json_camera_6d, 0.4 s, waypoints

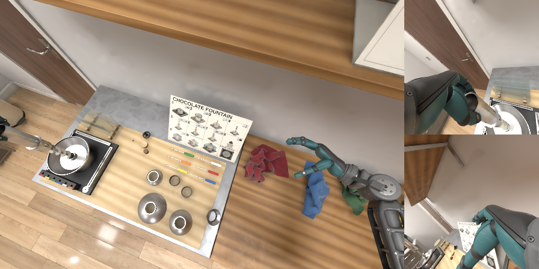R 308 77 572, -94 14 31, -2 -93 36, 96, tips 15 -12 123, 21 106 124, 4 106 125, -13 107 122. L -683 -12 585, 0 37 93, 42 84 -34, 40, tips 15 -17 124, 24 -71 126, 6 -73 125, -11 -44 55. Base. Head 0 68. Camera 984, 0 -37 -93
{"right": {"position": [0.308, 0.077, 0.572], "rotation": [-0.342, -0.333, -0.879, -0.015, -0.933, 0.360], "gripper": 0.096, "thumb": [0.015, -0.012, 0.123], "index": [0.021, 0.106, 0.124], "middle": [0.004, 0.106, 0.125], "ring": [-0.013, 0.107, 0.122]}, "left": {"position": [-0.683, -0.012, 0.585], "rotation": [0.907, -0.390, 0.155, 0.420, 0.842, -0.337], "gripper": 0.040, "thumb": [0.015, -0.017, 0.124], "index": [0.024, -0.071, 0.126], "middle": [0.006, -0.073, 0.125], "ring": [-0.011, -0.044, 0.055]}, "base": [0.000, 0.000, 0.000], "head": [-0.002, 1.190]}

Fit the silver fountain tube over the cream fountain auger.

{"right": {"position": [0.308, 0.077, 0.572], "rotation": [-0.341, -0.333, -0.879, -0.015, -0.933, 0.359], "gripper": 0.096, "thumb": [0.015, -0.012, 0.123], "index": [0.021, 0.106, 0.124], "middle": [0.004, 0.106, 0.125], "ring": [-0.013, 0.107, 0.122]}, "left": {"position": [-0.683, -0.001, 0.613], "rotation": [0.907, -0.391, 0.156, 0.421, 0.842, -0.337], "gripper": 0.025, "thumb": [0.018, -0.049, 0.115], "index": [0.022, -0.055, 0.121], "middle": [0.005, -0.058, 0.120], "ring": [-0.010, -0.043, 0.056]}, "base": [0.000, 0.000, 0.000], "head": [-0.005, 1.190]}
